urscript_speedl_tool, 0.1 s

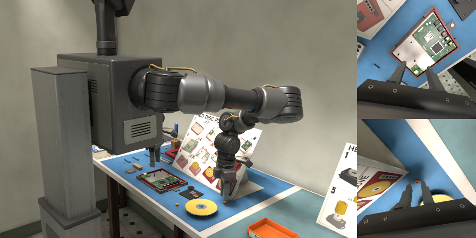R 180 585 1105, 0 100 0, 14 0 -99, 24. L -100 540 1323, 0 100 0, -29 0 -96, 52. Base. Camera 622, 0 25 97, 100 -1 0

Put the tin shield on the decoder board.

speedl(in_tool([0.000, 0.000, 0.000, 0.00, 0.00, 0.00]), a=5) # right
rq_move(200) # right
speedl(in_tool([-0.184, -0.104, 0.011, -0.02, 0.01, -1.64]), a=5) # left
rq_move(135) # left
set_base([0.000, 0.000, 0.00])
